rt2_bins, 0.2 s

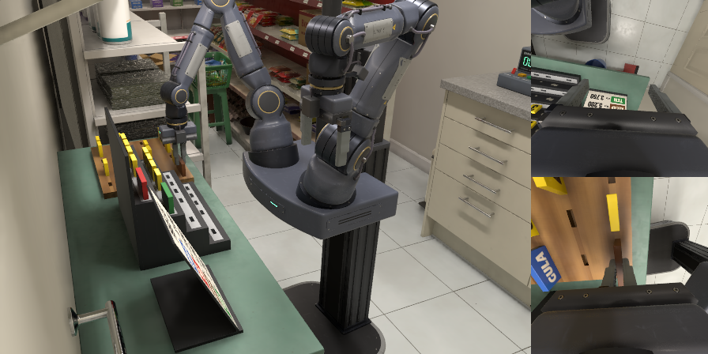R 323 -294 60, 0 0 -100, -99 11 0, 11. L 240 360 331, 0 0 -100, 0 100 0, 110. Base. Camera 788 1098 724, -44 -78 -45, -87 49 0

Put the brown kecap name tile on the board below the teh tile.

0 129 128 135 128 128 128 255 128 128 128 128 128 128 0 128 128 128
